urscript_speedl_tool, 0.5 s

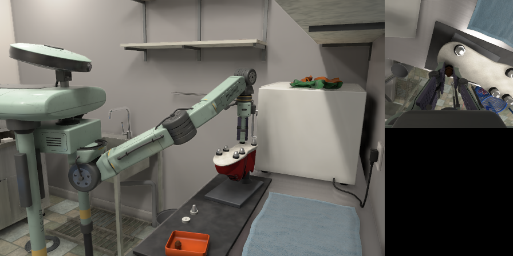R 208 287 1178, 0 100 0, -12 0 -99, 17. Base. Camera 1406, 0 21 98, 100 0 0

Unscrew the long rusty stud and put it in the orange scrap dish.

speedl(in_tool([0.000, 0.000, 0.000, 0.00, -0.01, -1.28]), a=5)
rq_move(198)
set_base([0.000, 0.000, 0.000])
